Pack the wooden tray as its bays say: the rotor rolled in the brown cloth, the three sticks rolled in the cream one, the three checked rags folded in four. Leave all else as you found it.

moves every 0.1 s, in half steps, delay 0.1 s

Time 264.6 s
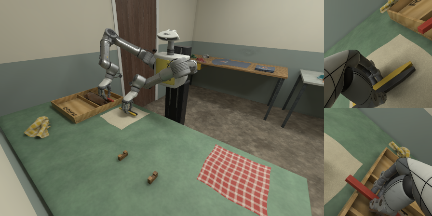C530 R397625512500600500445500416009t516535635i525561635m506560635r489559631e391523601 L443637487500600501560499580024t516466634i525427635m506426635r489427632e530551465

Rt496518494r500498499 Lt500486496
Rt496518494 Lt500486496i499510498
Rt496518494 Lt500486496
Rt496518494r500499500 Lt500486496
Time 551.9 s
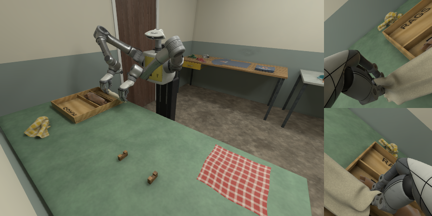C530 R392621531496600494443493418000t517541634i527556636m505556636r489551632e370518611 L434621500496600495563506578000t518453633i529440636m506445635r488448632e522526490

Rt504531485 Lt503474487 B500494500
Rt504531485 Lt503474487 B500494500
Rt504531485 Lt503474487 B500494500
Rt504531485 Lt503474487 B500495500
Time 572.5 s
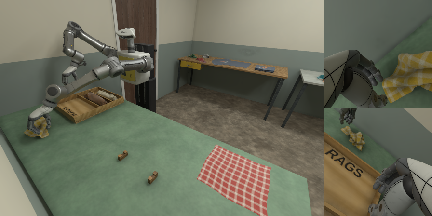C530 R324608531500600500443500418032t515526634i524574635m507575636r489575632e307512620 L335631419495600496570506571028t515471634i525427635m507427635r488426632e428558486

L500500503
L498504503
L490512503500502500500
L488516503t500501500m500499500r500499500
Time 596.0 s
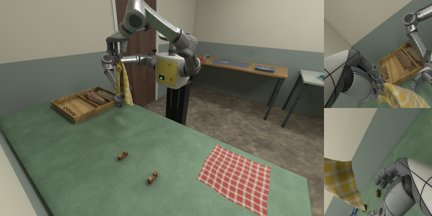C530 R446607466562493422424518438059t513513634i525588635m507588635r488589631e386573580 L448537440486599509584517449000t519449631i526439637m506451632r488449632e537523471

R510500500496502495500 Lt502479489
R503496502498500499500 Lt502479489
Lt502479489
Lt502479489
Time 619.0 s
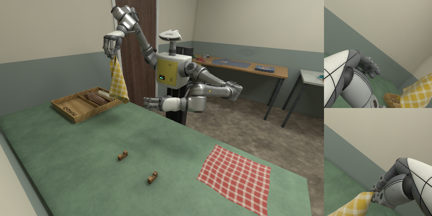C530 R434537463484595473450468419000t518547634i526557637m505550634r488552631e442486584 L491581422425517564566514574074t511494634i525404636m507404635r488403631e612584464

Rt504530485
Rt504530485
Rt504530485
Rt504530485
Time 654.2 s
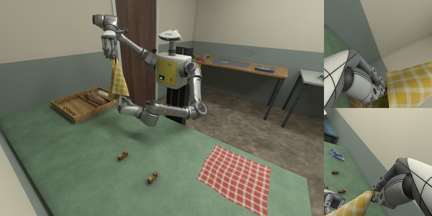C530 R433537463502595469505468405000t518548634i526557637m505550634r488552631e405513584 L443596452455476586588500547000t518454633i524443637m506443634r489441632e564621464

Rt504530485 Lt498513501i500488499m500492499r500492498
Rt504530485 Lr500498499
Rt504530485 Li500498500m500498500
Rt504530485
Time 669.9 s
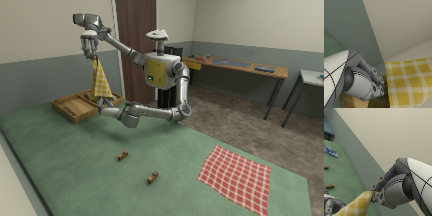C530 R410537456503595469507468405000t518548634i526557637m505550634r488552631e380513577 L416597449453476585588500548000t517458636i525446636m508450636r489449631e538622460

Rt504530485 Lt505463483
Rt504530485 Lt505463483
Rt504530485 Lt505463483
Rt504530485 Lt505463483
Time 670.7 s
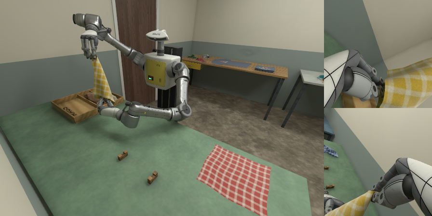C530 R410537456503595469507468405000t518548634i526557637m505550634r488552631e380513577 L416597449453476585588500548000t517458636i525446636m508450636r489449631e538622460

Rt504530485 Lt505463483
Rt504530485 Lt505463483
Rt504530485 Lt505463483
Rt504530485 Lt505463483
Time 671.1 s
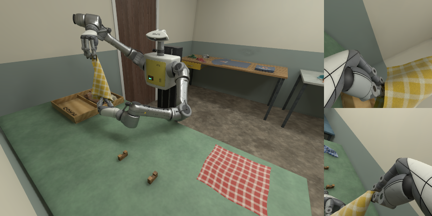C530 R410537456503595469507468405000t518548634i526557637m505550634r488552631e380513577 L416597449453476585588500548000t517458636i525446636m508450636r489449631e538622460

Rt504530485 Lt505463483
Rt504530485 Lt505463483
Rt504530485 Lt505463483
Rt504530485 Lt505463483
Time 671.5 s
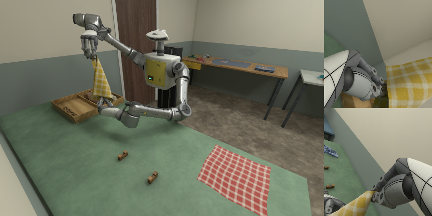C530 R410537456503595469507468405000t518548634i526557637m505550634r488552631e380513577 L416597449453476585588500548000t517458636i525446636m508450636r489449631e538622460

Rt504530485 Lt505463483
Rt504530485 Lt505463483
Rt504530485 Lt505463483
Rt504530485 Lt505463483
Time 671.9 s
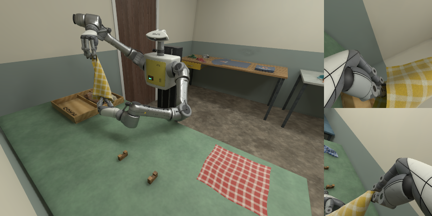C530 R410537456503595469507468405000t518548634i526557637m505550634r488552631e380513577 L416597449453476585588500548000t517458636i525446636m508450636r489449631e538622460

Rt504530485 Lt505463483
Rt504530485 Lt505463483
Rt504530485 Lt505463483
Rt504530485 Lt505463483
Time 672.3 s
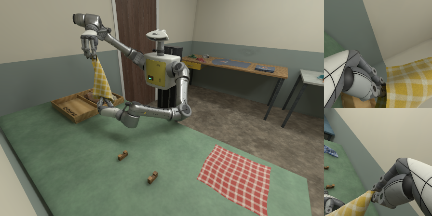C530 R410537456503595469507468405000t518548634i526557637m505550634r488552631e380513577 L416597449453476585588500548000t517458636i525446636m508450636r489449631e538622460

Rt504530485 Lt505463483
Rt504530485 Lt505463483
Rt504530485 Lt505463483
Rt504530485 Lt505463483
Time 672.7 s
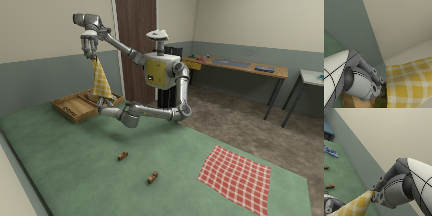C530 R410537456503595469507468405000t518548634i526557637m505550634r488552631e380513577 L416597449453476585588500548000t517458636i525446636m508450636r489449631e538622460

Rt504530485 Lt505463483
Rt504530485 Lt505463483
Rt504530485 Lt505463483
Rt504530485 Lt505463483
Rt504530485 Lt505463483
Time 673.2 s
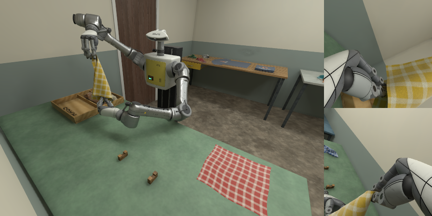C530 R410537456503595469507468405000t518548634i526557637m505550634r488552631e380513577 L416597449453476585588500548000t517458636i525446636m508450636r489449631e538622460

Rt504530485 Lt505463483
Rt504530485 Lt505463483
Rt504530485 Lt505463483
Rt504530485 Lt505463483
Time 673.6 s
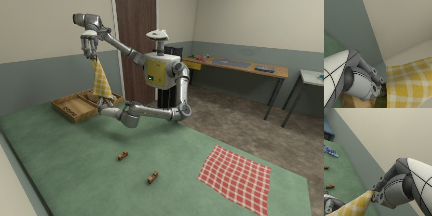C530 R410537456503595469507468405000t518548634i526557637m505550634r488552631e380513577 L416597449453476585588500548000t517458636i525446636m508450636r489449631e538622460

Rt504530485 Lt505463483
Rt504530485 Lt505463483
R502498504t504530485 Lt505463483
R511504511500500503500t504530485 L500498497494504498500t505463483
R523512523502500507500t504530485 L496500489485508493500t505463483
R531516529503500510500t504530485 L495500484480512490500t505463483
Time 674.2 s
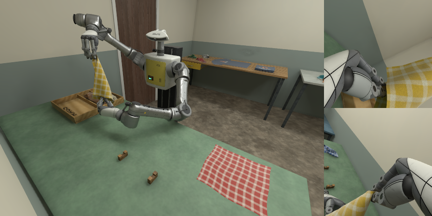C530 R411538457502595469507469405000t518548634i526557637m505550634r488552631e380513577 L415597448454477586588500547000t517458636i525446636m508450636r489449631e538621460

R534516528503502510500t504530485 L498500483479514489500t505463483
R535514527503502510500t504530485 L498498486479514491500t505463483
R536514525503500510500t504530485 L500496487479512491500t505463483
R534514524503498510500t504530485 L503494490478512493500t505463483
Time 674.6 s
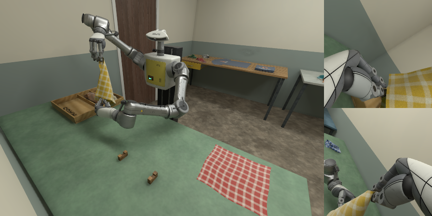C530 R417541462495595470508471405000t518548634i526557637m505550634r488552631e383508581 L415598445462493592592500539000t517458636i525446636m508450636r489449631e531613456

R536512522502496507500t504530485 L506490492475512493500t505463483m498508495
R537512521502496507500t504530485e514486498 L508488493475512496500t505463483
R537512521502496507500t504530485e517486498 L508488493475512496500t505463483
R538512519502494507500t504530485e516488495 L509488492477510497500t505463483
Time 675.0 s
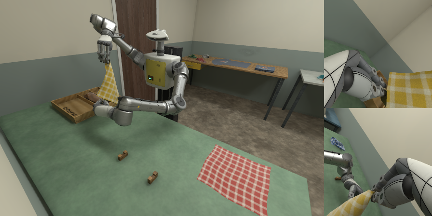C530 R424545466490595471512473405000t518548634i526557637m505551634r488552631e386504582 L416598442470511595595502530000t517457636i525446636m507450635r489449631e526605454

R537510518502494507500t504530485 L509486492477510497500t505463483
R537510518502496507500t504530485 L509484492475512496500t505463483
R538510517504496508500t504530485 L510482493475512496500t505463483
R538510517504496508500t504530485 L510482493474512498500t505463482
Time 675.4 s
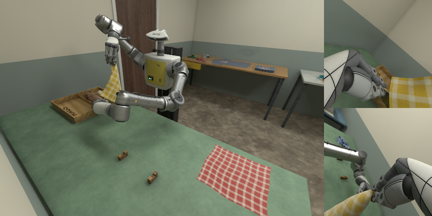C530 R432547470486595472516475405000t518548634i526557637m505551634r488552631e390500582 L418596440478527594598504522000t517457636i525446636m507450635r489449631e522597452

R539510515502494507500t504530485 L512482494477512497500t505463482
R537510514502494507500t504530485 L512482494477512497500t505463482
R535510514502496507500t504530485 L512482494475512496500t505463482
R535510514502496507500t504530485 L511482496476512499500t505463483
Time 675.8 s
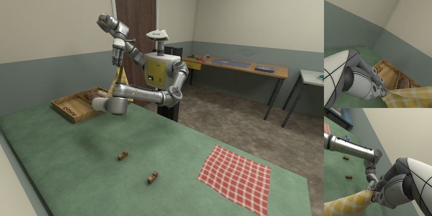C530 R440550472482595474521478405000t518548634i526557637m505551634r488552631e394498581 L421593438486544589599505513000t517457636i525446636m507450635r489449631e518589451

R535510514501494506500t504530485 L512482497476512502500t505464483
R535510514501494506500t504530485 L512480497476512504500t505464483
R533510513500494507500t504530485 L512480497476512504500t505464483
R534510511501494508500t504530485e523488487 L514478498476514504500t505464483
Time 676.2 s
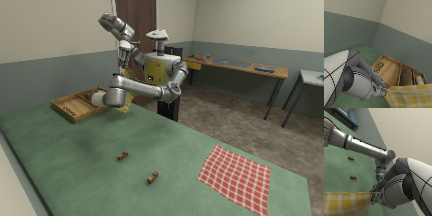C530 R447553475478594474526480406000t518548634i526557637m505551634r488552631e398495579 L424591436493558581600507503000t517457636i525446636m507450635r489449631e516582451

R534510511502492507500t504530485e523490487 L516478499476514504500t505464483
R534510511501494506500t504530485e520494487 L517476498478512503500t505464483
R533510510500494507500t504530485e518496486 L517478498478512503500t505464483
R531510509501494506500t504530485 L516474499476512504500t505464483
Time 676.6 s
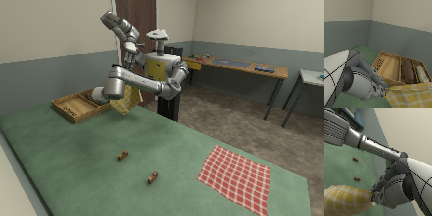C530 R454555476474593473531482407000t518548634i526557637m505551634r488552631e403493577 L427587434499571571599510492000t517457636i525446636m507450635r489449631e516577451

R531510509502494507500t504530485 L517476501476512504500t505464483
R531510509501494508500t504530485 L517476501476512504500t505464483
R532510507500494507500t504530485 L517474501475512503500t505464483
R531510506501494506500t504530485 L518474499476512504500t505464483e501474498
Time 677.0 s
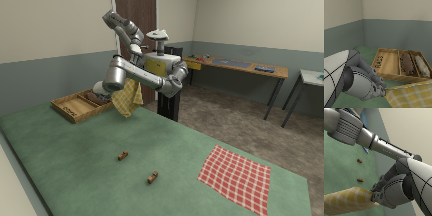C530 R460558477470591473536484408000t518548634i526557637m505551634r488552631e408491574 L431583433502582557598510482000t517457636i525446636m507450635r489449631e517573451

R529510505501492506500t504530485 L517476498478512506500t505464483e509476502
R529510502501492506500t504530485 L517476498480512510500t505464483
R530510500501492506500t504530485 L518476499479512511500t505464483
R530510500501492506500t504530485 L521478499477510513500t505464483
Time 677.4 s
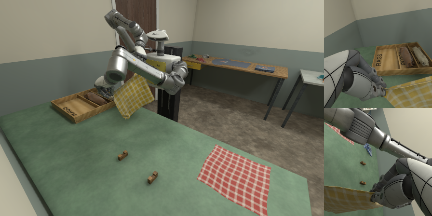C530 R467561477467590471541486410000t518548634i526557637m505550634r488552631e413491571 L435578431503590543595511471000t517457636i525446636m507450635r489449631e520568450

R530510500502492507500t504530485 L521476499479510514500t505464483
R527510501502492507500t504530485 L521476499480510513500t505464483
R527510501501492506500t504530485e522500481 L521476499480510513500t505464483
R528510499501492506500t504530485 L521476499480512513500t505464483
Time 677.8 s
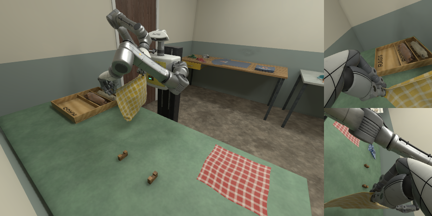C530 R473563476464589471547490412000t518548634i526557637m505550634r488552631e417491567 L439574430497596528591514462000t517457636i525446636m507451635r489449631e526567449

R530510498501492506500t504530485 L521474499480512513500t505464483
R528512496501492506500t504530485 L522476497480510513500t505464483
R526512495501492506500t504530485 L522476497480510513500t505464483
R520508497502494504500t504530485 L516482499485508509500t505464483
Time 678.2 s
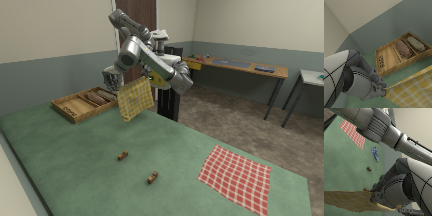C530 R478566475462587469553493415000t518548634i526557637m505550634r488552631e422491564 L444569428490598515587516453000t517457636i525446636m507451635r489449631e531567448

R510502503502496501500t504530485 Lt505464483
Rt504530485 Lt505464483
Rt503530485 L496498502499500502500t505464483
Rt503530485 Lt505464483
